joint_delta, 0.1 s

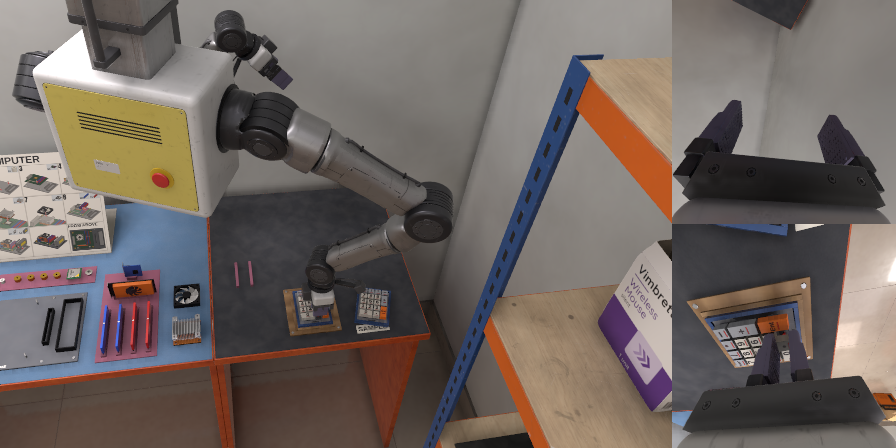R joints 17 66 -102 114 8 -47 -24, 94 -344 59, 0 0 -100, -91 -41 0, 15. L joints 45 -4 -45 115 30 -102 17, 456 -118 517, 42 -53 -74, 78 62 -1, 94. Torso joints 590. Base. Camera -838 -524 1298, 71 12 -70, 23 -97 7

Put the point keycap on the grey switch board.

R496488501480499508502495 B500500500
